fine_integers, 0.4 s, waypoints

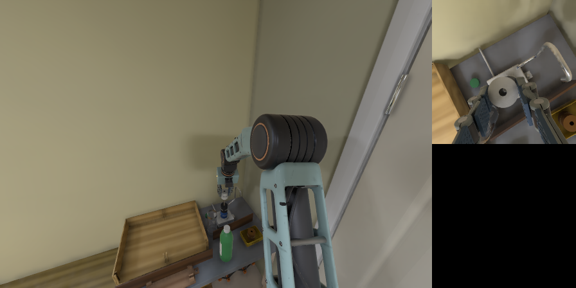R 611 -20 207, 33 -1 -94, -4 -100 0, 37. Base. Camera 11 121 741, 91 -14 -38, -15 -99 0
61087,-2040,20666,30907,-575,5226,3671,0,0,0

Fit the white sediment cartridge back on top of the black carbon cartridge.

61050,-2019,17814,30907,-574,5231,2908,-12,-6,0
